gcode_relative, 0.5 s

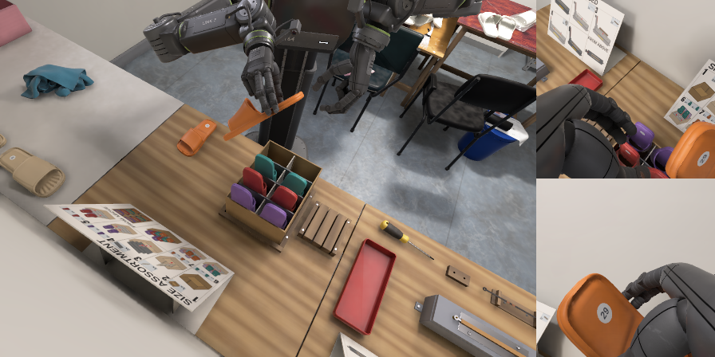R 591 -129 1288, 61 40 -68, 79 -31 53, 65, tips 13 1 105, 20 78 106, 5 79 105, -8 36 47, -18 35 43. L 581 -40 1311, -2 -67 -74, -79 -44 42, 30, tips 13 -18 104, 20 -60 105, 6 -60 105, -9 -33 56, -18 -33 50. Base. Camera 1003 -183 1690, -51 9 -86, -1 99 11

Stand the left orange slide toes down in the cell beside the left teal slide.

T1 G91 G1 X0.0 Y0.0 Z0.0 A0.0 B0.0 C0.0 S50.2
T2 G91 G1 X4.0 Y-16.0 Z16.2 A-7.0 B5.5 C11.2 S29.6
